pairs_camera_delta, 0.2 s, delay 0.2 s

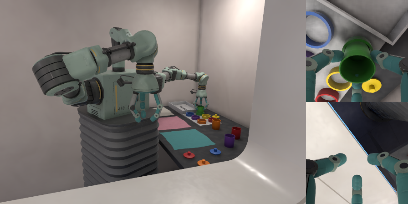R -28 50 735, -1 97 24, 74 -16 65, 39, tips 0 -28 146, 24 14 146, -24 14 146. L 380 47 1689, -1 97 24, 21 -23 95, 47, tips 0 32 146, 27 -16 146, -26 -15 146. Base. Camera 1396, 1 -97 -24

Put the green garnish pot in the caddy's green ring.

R: position x=+0 y=+0 z=+0 rotation rx=+0.0 ry=+0.0 rz=+0.1 thumb thumb_x=+0 thumb_y=+0 thumb_z=+0 index index_x=+0 index_y=+0 index_z=+0 middle middle_x=+0 middle_y=+0 middle_z=+0 | L: position x=+0 y=+10 z=+3 grip=-15 thumb thumb_x=+0 thumb_y=-11 thumb_z=-3 index index_x=-13 index_y=+8 index_z=-5 middle middle_x=+12 middle_y=+7 middle_z=-5 | base forward=+0 left=+0 turn_left=+0.0
